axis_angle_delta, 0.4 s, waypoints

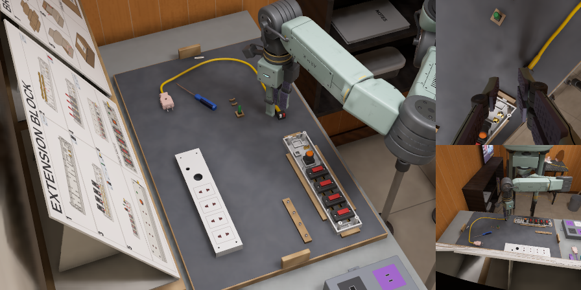R 585 -65 93, 0 1 -100, -80 -61 -1, 25. Base. Camera 972 861 1124, -17 -63 -76, -96 28 -2

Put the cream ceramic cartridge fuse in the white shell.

position: 2.8 -10.2 -0.2; rotation: -0.01 0.00 -1.00 43.9; gripper: 1.8
base: 0.0 0.0 0.0
